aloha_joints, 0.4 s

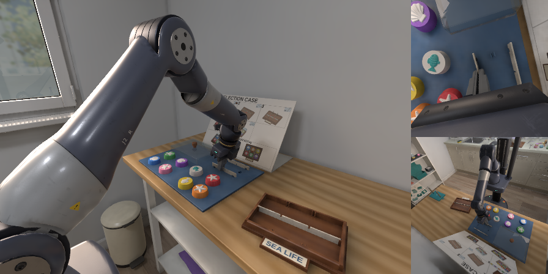R joints -12 55 65 23 54 89, 620 195 26, 7 33 -94, 100 1 8, 2. Torso joints 499. Base. Camera 142 -275 388, 61 72 -33, 75 -66 -3
[-0.218, 0.955, 1.134, 0.394, 0.942, 1.554, 0.02, 0.499, 0.000, 0.000, 0.000]

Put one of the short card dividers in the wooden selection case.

[-0.171, 0.843, 1.209, 0.359, 0.947, 1.685, 0.00, 0.499, 0.000, 0.000, 0.000]
